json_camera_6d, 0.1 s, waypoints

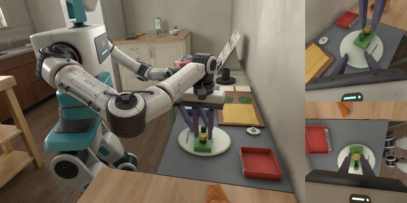R 181 118 726, 10 90 42, -91 -9 41, 36. L 197 103 848, 38 88 -27, -89 27 -36, 64. Base. Camera 497, -10 -90 -42
{"right": {"position": [0.181, 0.118, 0.726], "rotation": [-0.404, 0.423, -0.811, -0.909, -0.087, 0.407], "gripper": 0.036}, "left": {"position": [0.197, 0.103, 0.848], "rotation": [0.249, -0.382, -0.890, -0.892, 0.268, -0.364], "gripper": 0.064}, "base": [0.000, 0.000, 0.000]}

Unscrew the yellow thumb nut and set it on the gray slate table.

{"right": {"position": [0.182, 0.119, 0.727], "rotation": [-0.396, 0.423, -0.815, -0.913, -0.085, 0.399], "gripper": 0.000}, "left": {"position": [0.198, 0.116, 0.856], "rotation": [0.252, -0.356, -0.900, -0.892, 0.276, -0.359], "gripper": 0.064}, "base": [0.000, 0.000, 0.000]}
